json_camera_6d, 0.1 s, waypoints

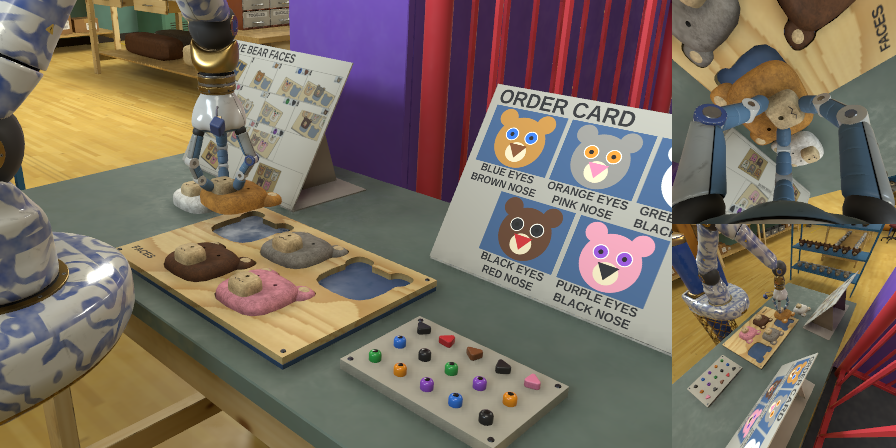R -189 -74 1168, 0 92 39, -93 -15 35, 37, tips 0 -27 146, 23 13 146, -22 13 146. Base. Camera 488, 0 -92 -38
{"arm": {"position": [-0.189, -0.074, 1.168], "rotation": [-0.380, 0.356, -0.854, -0.925, -0.147, 0.350], "gripper": 0.037, "thumb": [0.000, -0.027, 0.146], "index": [0.023, 0.013, 0.146], "middle": [-0.022, 0.013, 0.146]}, "base": [0.000, 0.000, 0.000]}

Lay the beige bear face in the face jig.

{"arm": {"position": [-0.170, -0.047, 1.168], "rotation": [-0.298, 0.369, -0.880, -0.955, -0.113, 0.276], "gripper": 0.023, "thumb": [0.000, -0.009, 0.138], "index": [0.000, 0.000, 0.134], "middle": [0.001, -0.001, 0.133]}, "base": [0.000, 0.000, 0.000]}
